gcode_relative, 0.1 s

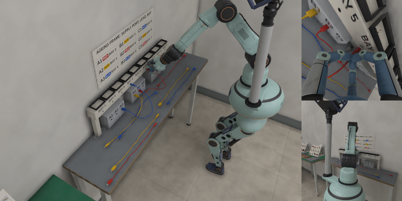R 554 266 175, 63 -3 -77, 35 -88 32, 0, tips 0 -7 133, 5 4 131, -7 7 134. Base. Camera -125 1416 1178, 37 -62 -69, -86 -51 0

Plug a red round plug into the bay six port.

G91 G1 X3.4 Y-0.5 Z0.5 A0.0 B0.0 C0.0 S0.0
